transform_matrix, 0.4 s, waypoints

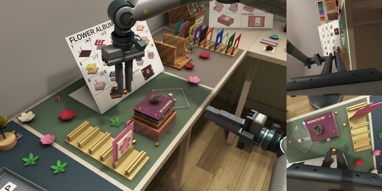R 704 -43 122, -1 0 -100, 41 91 0, 19. L 430 -147 79, 100 -9 0, 0 0 -100, 16. Base. Camera 258 531 631, 44 -68 -59, -83 -56 2
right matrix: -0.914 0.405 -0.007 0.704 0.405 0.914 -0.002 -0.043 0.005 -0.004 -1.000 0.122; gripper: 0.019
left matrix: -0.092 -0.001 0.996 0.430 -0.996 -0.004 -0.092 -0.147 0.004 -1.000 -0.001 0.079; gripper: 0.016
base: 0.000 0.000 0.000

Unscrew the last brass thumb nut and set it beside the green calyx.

right matrix: -0.255 0.967 -0.002 0.706 0.967 0.255 0.006 -0.044 0.006 -0.001 -1.000 0.061; gripper: 0.015
left matrix: -0.092 -0.001 0.996 0.431 -0.996 -0.004 -0.092 -0.148 0.004 -1.000 -0.001 0.079
